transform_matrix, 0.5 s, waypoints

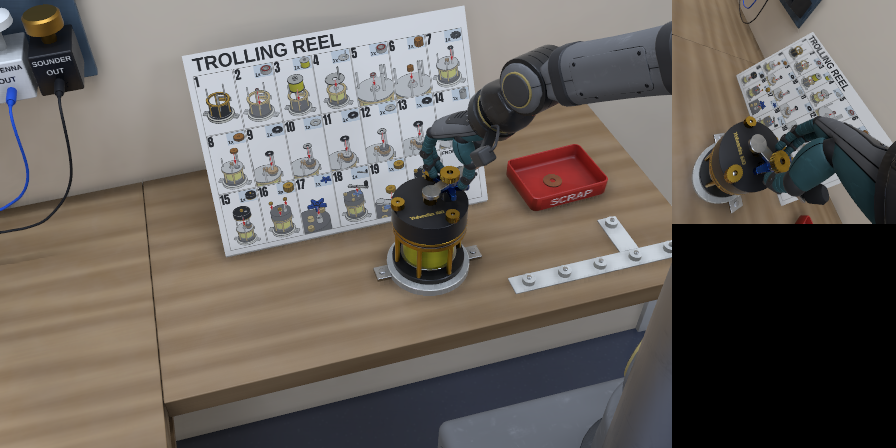R 488 66 989, -1 -2 -100, 86 51 -2, 31, tips 12 18 104, 20 61 105, 5 61 105. Base. Camera -220 350 1658, 70 -13 -70, -23 -97 -6
matrix: -0.507 0.862 -0.011 0.488 0.862 0.506 -0.018 0.066 -0.010 -0.018 -1.000 0.989; gripper: 0.031; thumb: 0.012 0.018 0.104; index: 0.020 0.061 0.105; middle: 0.005 0.061 0.105
base: 0.000 0.000 0.000

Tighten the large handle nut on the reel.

matrix: -0.985 -0.175 0.003 0.491 -0.175 0.985 0.000 0.064 -0.003 0.000 -1.000 0.994; gripper: 0.029; thumb: 0.012 0.020 0.105; index: 0.020 0.059 0.105; middle: 0.005 0.059 0.105
